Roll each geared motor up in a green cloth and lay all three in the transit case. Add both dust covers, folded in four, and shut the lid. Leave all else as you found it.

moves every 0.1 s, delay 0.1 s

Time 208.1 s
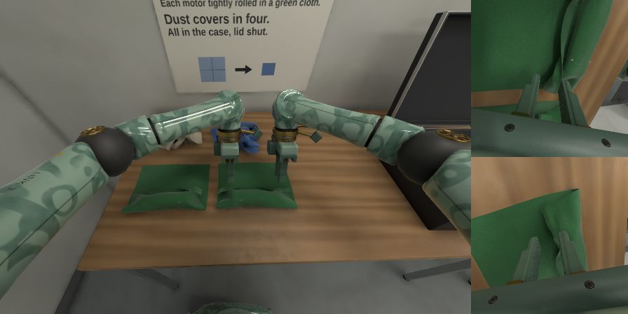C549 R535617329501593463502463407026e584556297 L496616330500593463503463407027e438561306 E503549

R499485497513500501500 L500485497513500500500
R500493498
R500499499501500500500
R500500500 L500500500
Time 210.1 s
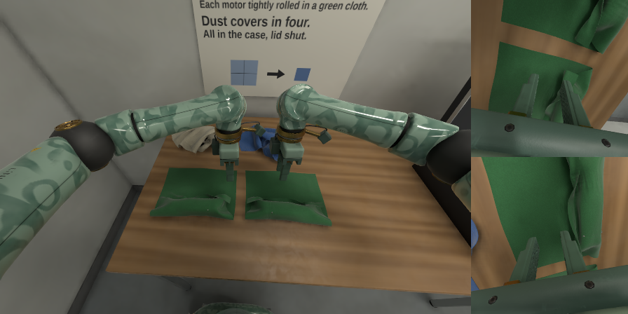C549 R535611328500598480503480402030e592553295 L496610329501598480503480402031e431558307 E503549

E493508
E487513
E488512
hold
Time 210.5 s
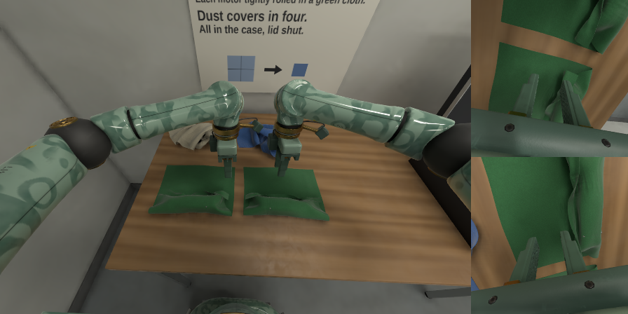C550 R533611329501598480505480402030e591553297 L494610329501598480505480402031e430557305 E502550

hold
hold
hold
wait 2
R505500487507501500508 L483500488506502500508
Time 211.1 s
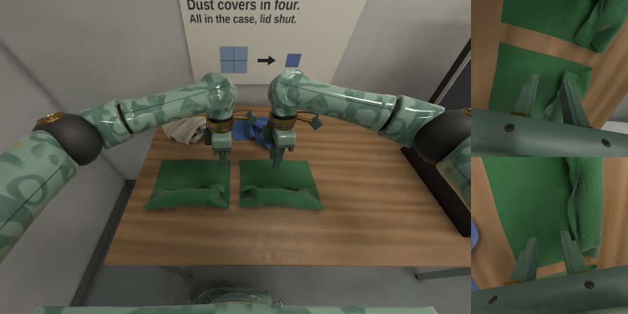C552 R530610330501598480507480402030e589552300 L492609329502598480508480402031e428557304 E500552

R511500474513503500517 L467500477513503501516
R513499466516504500500 L459499471516503501500
R512499467515503501508 L459498472515504500508
R513501468515503501500 L459500472515504501500
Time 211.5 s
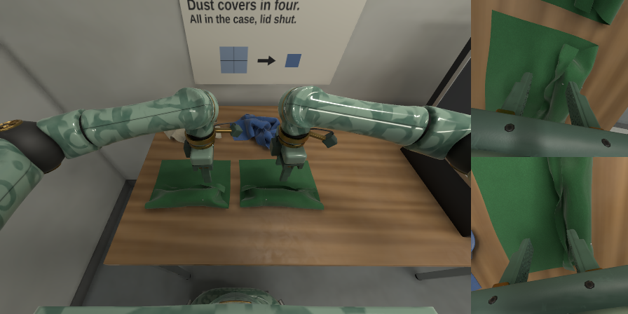C552 R534610320501600499503499400056e600552295 L478609321501600499504499400055e412557300 E500552

R512501471515503500500 L462500474514503501500e457504473
R509503476514502500500 L470502478514502501500e467508475
R506506484513501500504 L480505484513501501505
R505508489513500499500 L486508488513500501500
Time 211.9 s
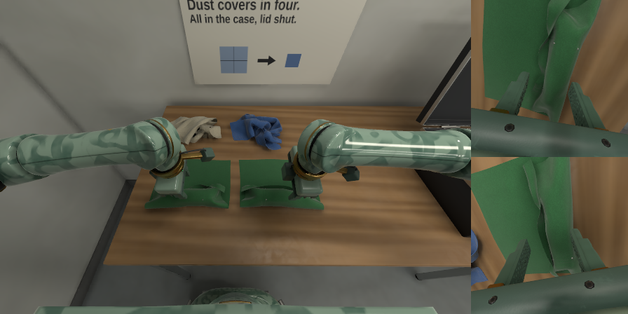C552 R539611309500598521500521402060e610554287 L464610311500598521500521402060e394559289 E500552

R505507489513500499500 L487508489513500501500
R504506488513500500500 L486507488513500500500
R504506489512500500500 L487505488512500500500
R502504493508500500500 L492503492508500500500
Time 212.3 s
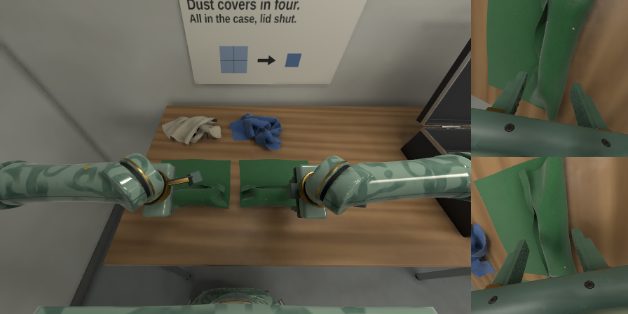C552 R540614304500592539500539408059e613558283 L458613306500592539500539408060e387563281 E500552

R501501497503500500503 L498501497503500500503
L500500500
hold
hold
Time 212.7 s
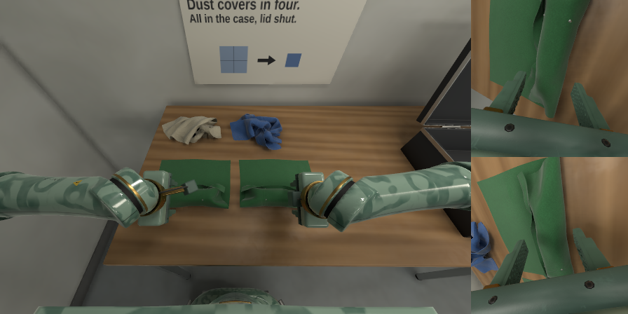C552 R541614303500590544500544410062e613561281 L457613305500590544500544410063e385565278 E500552

hold
L500500500
hold
R499500500
R498500500
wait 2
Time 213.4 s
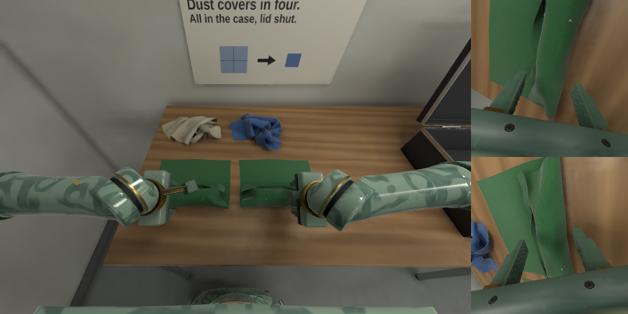C552 R541615303500590544500544410062e613561282 L457613305500590544500544410063e385565278 E500552

R500499500
R500500501 L500500500
R501506503501500500500 L500506502501500500500
R503512506503500500500 L500513505503501501500
R503515507504500500500 L500516506504501501500
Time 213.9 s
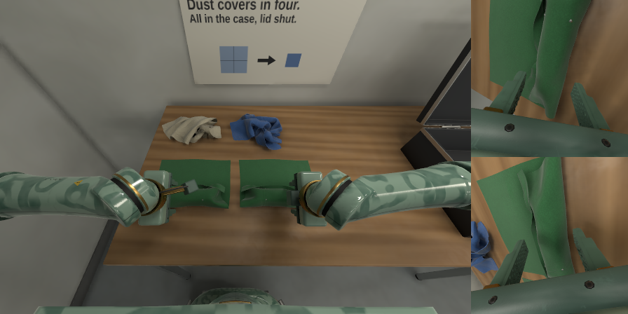C552 R541616304500590544500544410062e613561282 L457614305500590544500544410063e385565277 E500552

R503515507503500500493 L500515506504500500493
R502514507503500500500 L500514506503500500500
R501512506504500500500 L500512506503500500493
R500509504503499500493 L500509504
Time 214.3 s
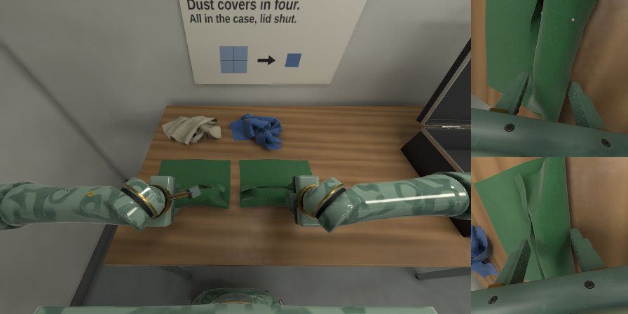C552 R542622307500588548500548412055e613565279 L457621308500587549499549413056e385570275 E500552

R500505503 L500505502501500500492
R500502501500500500495 L500502501
hold
hold
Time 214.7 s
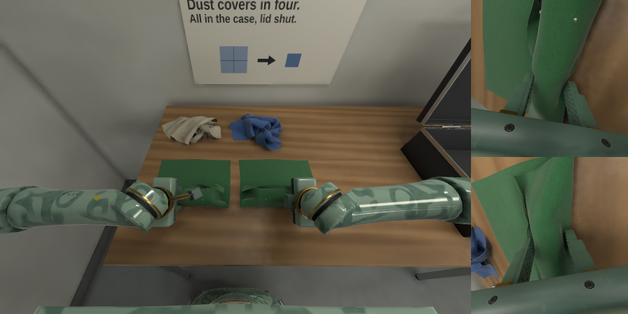C552 R542625308500586550500550414043e613567278 L457624310500587550500550413043e386571275 E500552

R500500500500500500494 L500500500501500500495
hold
L500500499
hold
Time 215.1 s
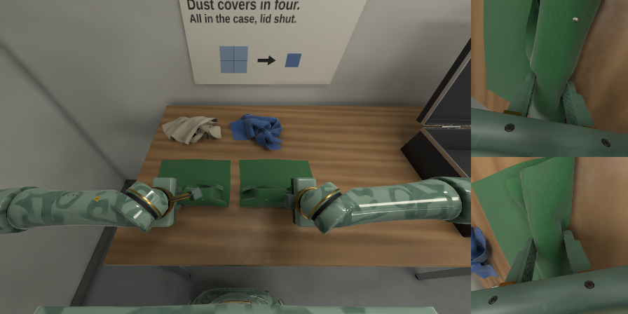C552 R542625309500586550500550414038e613567278 L457624310500586551500551414038e386571275 E500552

R500499500500500500495 L500500499500500500495
hold
R500500500
R500500500500500500504 L500500500499500500493
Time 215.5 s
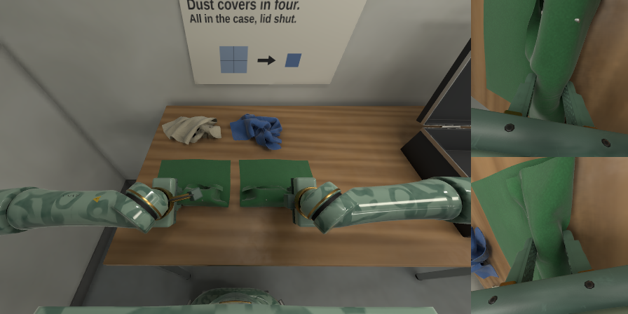C552 R542625309500586550500550414037e613567278 L457624310500586551500551414037e386571275 E500552

hold
hold
hold
R500500500499500500500 L500500500499500500500
R500499501493500500500 L500499501493500500500
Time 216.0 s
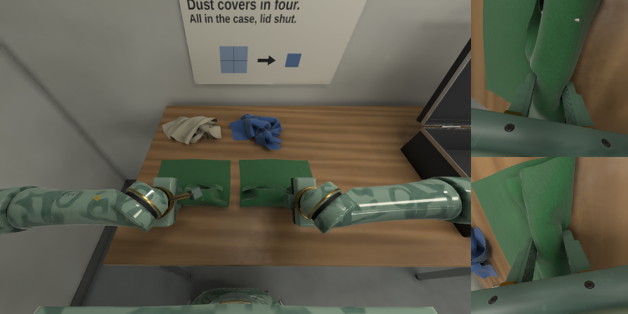C552 R542625309500586550500550414037e613567278 L457624310500586550500550414037e386571275 E500552

R500498502486500500500 L500498502485500500500
R500497503482500500500 L500497503482500500500
R500497503481500500500 L500497504482500500500
R500497503481500500500 L500497504482500500500
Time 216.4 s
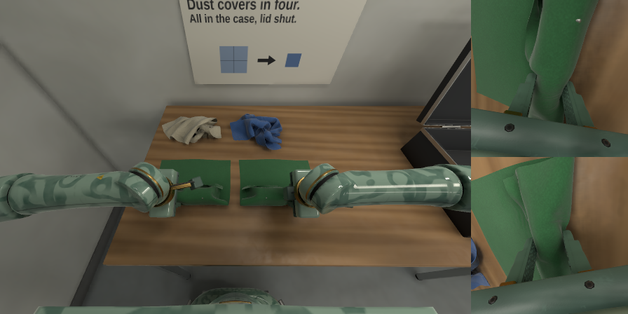C552 R542625309500594534500534406037e613562281 L457623311500594534499534406037e386567278 E500552

R499497503482500500500 L500498503482500500500
R499497503482500500500 L500498503482500500500
R500497503483500500500 L500498503482500500500
R500497503483501500500 L500499503482500499500
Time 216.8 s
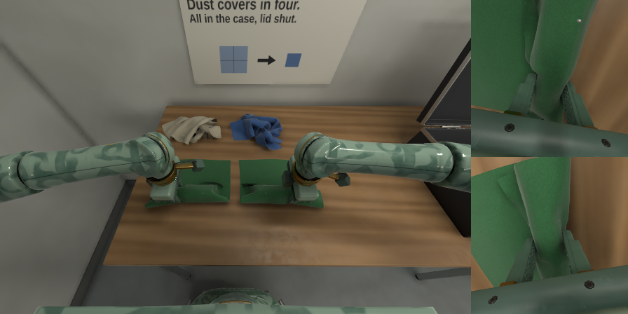C552 R542624311500600506500506400036e610558286 L457623312499600507499507400037e389563283 E500552

R500497503482500500500 L500499503482500499500
R500498503482500500500 L500499503482500500500
R500498504482500500500 L500499503482500500500
R500499503483500500500 L500499503482499500500
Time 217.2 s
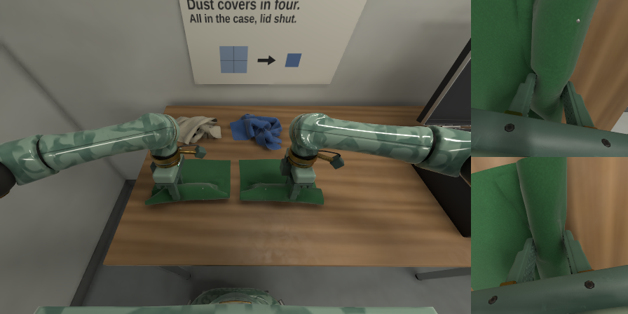C552 R542624312500598479500479402036e605556290 L457623314500598479499479402037e395561289 E500552

R499498503483500500500 L500499502482499500500
R500499503482500500504 L500499503482500500500
R500500503482500500500 L500499503482500500500
R500500503482500500500 L500499503482500500500
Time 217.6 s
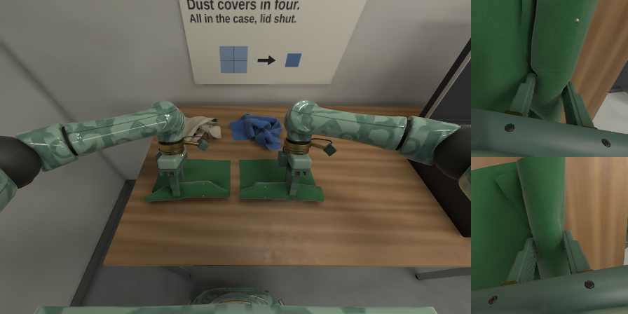C552 R542623314500588453500453412036e596556295 L457623315499588453500453412037e403560295 E500552

R500500502484500499500 L500499503484500499500
R499500501490500499500 L501499502490500499500
R499500500497500500500 L501499500
hold
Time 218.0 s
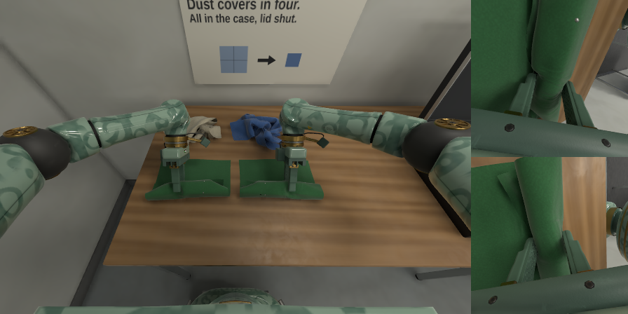C552 R542623315500575434500434425036e586557299 L457623316500575434500434425037e413560299 E500552

hold
hold
R500500500499500500510 L500497501500500500510
R500499501499500500512 L500496502500500500512
